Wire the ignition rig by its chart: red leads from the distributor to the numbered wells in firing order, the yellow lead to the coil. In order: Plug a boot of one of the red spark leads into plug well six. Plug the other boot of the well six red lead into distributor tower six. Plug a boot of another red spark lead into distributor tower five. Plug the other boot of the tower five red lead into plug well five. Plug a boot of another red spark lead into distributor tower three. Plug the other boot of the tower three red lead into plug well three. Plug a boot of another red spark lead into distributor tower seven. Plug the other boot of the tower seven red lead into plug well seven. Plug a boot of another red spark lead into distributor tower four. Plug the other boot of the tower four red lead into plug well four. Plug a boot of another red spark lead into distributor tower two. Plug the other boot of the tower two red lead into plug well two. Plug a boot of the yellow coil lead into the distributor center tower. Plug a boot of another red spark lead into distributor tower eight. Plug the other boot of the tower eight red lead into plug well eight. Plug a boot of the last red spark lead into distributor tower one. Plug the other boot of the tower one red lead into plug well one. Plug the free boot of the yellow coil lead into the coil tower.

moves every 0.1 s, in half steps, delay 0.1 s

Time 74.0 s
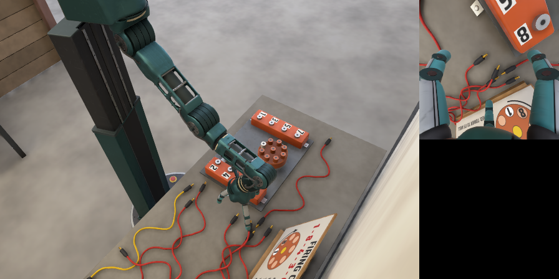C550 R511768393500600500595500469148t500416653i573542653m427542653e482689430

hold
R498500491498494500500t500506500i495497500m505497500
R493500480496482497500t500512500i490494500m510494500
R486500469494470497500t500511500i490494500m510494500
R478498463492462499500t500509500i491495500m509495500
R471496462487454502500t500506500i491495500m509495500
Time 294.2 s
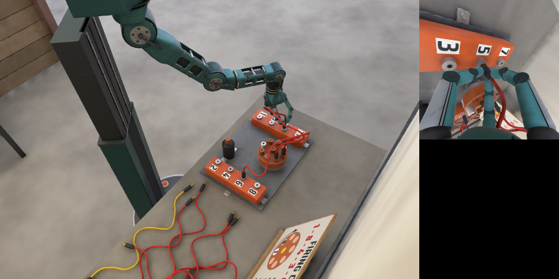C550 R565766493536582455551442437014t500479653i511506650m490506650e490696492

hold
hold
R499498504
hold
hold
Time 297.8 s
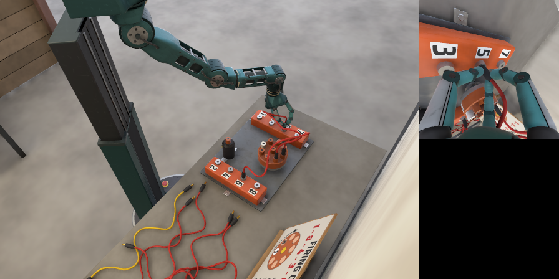C550 R566769493537581455550441436014t500479653i510506649m489506648e493693492

R493520503
R493510503
R496500501
R496496501
R498494502
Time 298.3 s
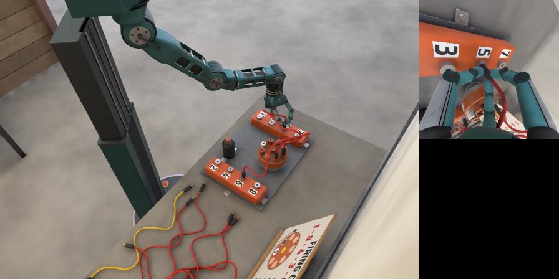C550 R565768493537581455550442436014t500479653i511506650m490506648e491695492

R497494504
hold
hold
R500496502
Rt500499500i503502501m496502502
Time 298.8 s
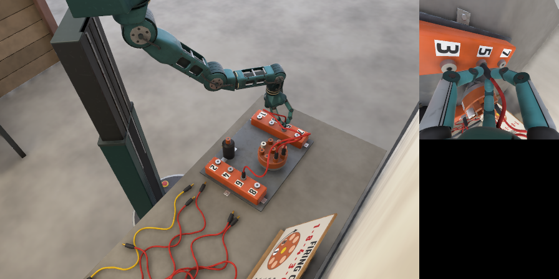C550 R565768493536582455551443436014t500479653i511506650m490506649e491696492

Rt500498500i512507503m487508505
Ri513507503m485509505
Ri509505502m486508503
Ri502501500
Ri498499500
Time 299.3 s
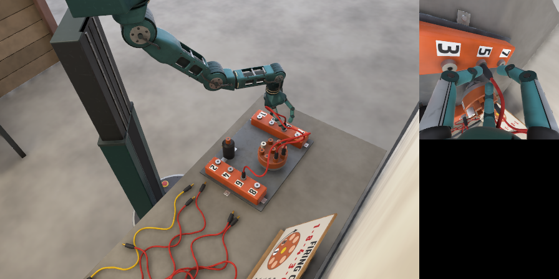C550 R565767493536582455551442436035t500477653i523513653m476514654e491695492

Rm499501500
Ri498499500m501499500
Rm503499499
Rm503498499
Rm504498499
Rm503498499
Rm503498499
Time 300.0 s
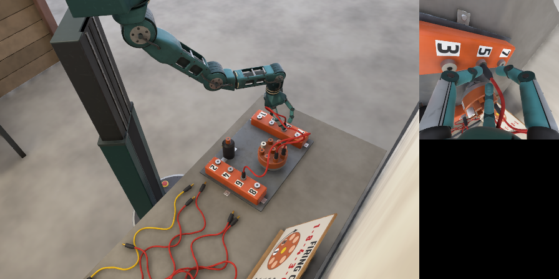C550 R565767493536582455551442436032t500477653i520512653m477513653e491695492

hold
R500500498m502499500
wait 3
R490478512
R479456525
R466436540
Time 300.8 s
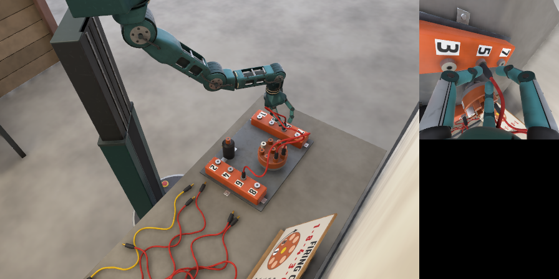C550 R564766494536582455551442436029t500477653i520512653m481511652e490696492

R456428549500502502500
R440434550506512503500
R428448537513524507500
R426464515522536504500m499500500
R432474495529546499500
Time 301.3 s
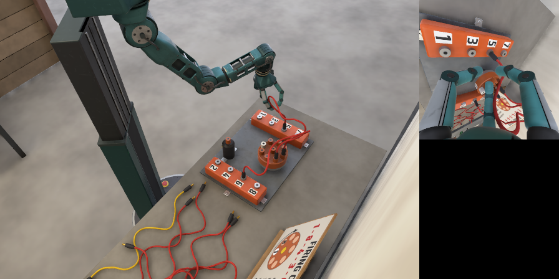C550 R551750505531585457547447430029t500477653i520512653m481511652e480702494

R436482482536552501500
R437484478540550503500
R440486474541548510500
R442488471540546514500
R447490466540546516500
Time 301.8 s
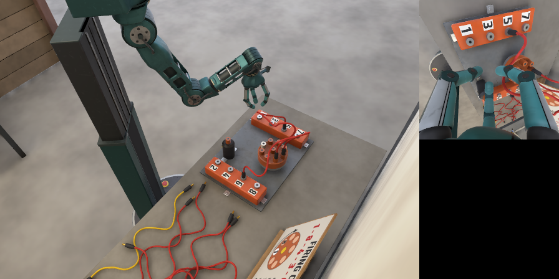C550 R533744502514596476511475404030t500477653i520512653m480512652e468710485

R448494462540546516500
R453498459539548507500
R455500457537550497500
R456502453535550488500
R455504449531550486500
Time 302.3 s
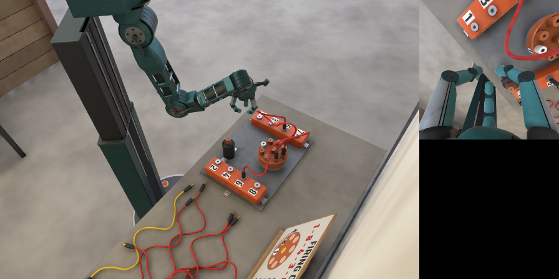C550 R520743493503599510470511405030t500477653i520512653m480512652e453714476

R455508445530552483500
R454510441528552479500
R453512434525550476500
R452514428523548476500
R452518420519546475500
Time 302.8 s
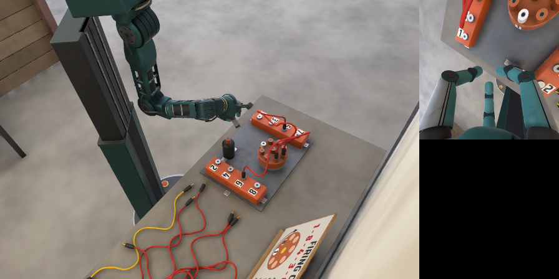C550 R509744478530590530437543436030t500477653i520512653m480512652e427715485

R452522410517544477500
R454526400512536482500
R455532392507526487500
R456538386501514494500
R459544384
